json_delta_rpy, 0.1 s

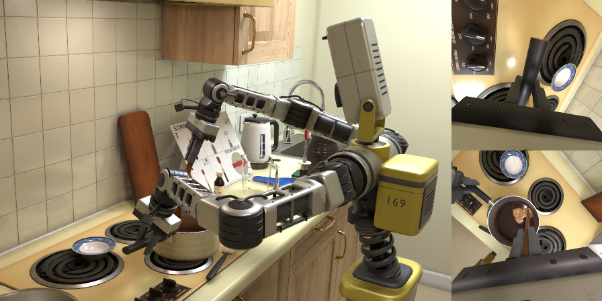R 508 156 268, 25 20 -95, 86 -49 13, 9. L 467 401 93, 42 4 -91, 91 4 42, 23. Base. Camera -375 1341 673, 52 -81 -25, -83 -55 4

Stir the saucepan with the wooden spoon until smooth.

{"right": {"position": {"x": 0.0, "y": 0.0, "z": -5.7}, "grip": 0.00}, "left": {"grip": 0.16}}
